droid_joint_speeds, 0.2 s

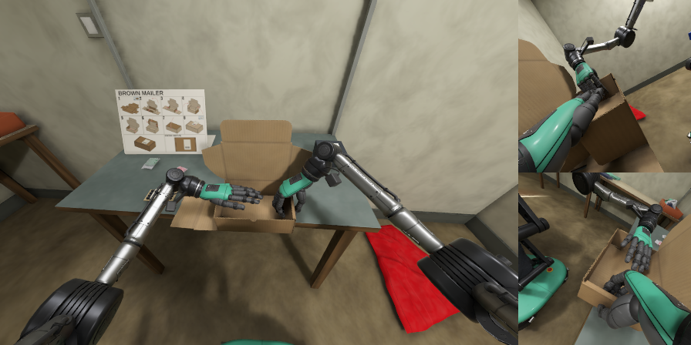R joints 54 26 -44 80 79 -93 -49, 482 -86 836, -21 -11 -97, -3 99 -11, 20, tips 16 41 122, 20 75 125, 4 77 124, -12 78 121, -27 79 109. L joints 33 21 -15 75 89 -88 -73, 491 102 808, -12 -45 -88, -9 89 -45, 29, tips 52 -105 74, 26 -144 97, 4 -153 101, -18 -145 97, -40 -121 88. Torso joints 239. Base. Camera 143 2 1299, 75 4 -66, 4 -100 -1

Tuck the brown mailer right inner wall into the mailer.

[0.00, 0.00, 0.00, 0.00, 0.00, 0.00, 0.00, 1.00, 0.000, 0.000, 0.000, 0.000, 0.000, 0.000, 0.000, 0.000, 0.000, 0.000, -0.005, -0.001, 0.000, -0.008, 0.000, 0.00, 0.00, 0.00, 0.00, 0.00, 0.00, 0.00, 0.70, -0.006, -0.001, 0.000, 0.000, 0.000, 0.000, 0.000, 0.000, 0.000, 0.000, 0.000, 0.000, 0.000, 0.000, 0.000, 0.000, 0.000, 0.000, 0.00]
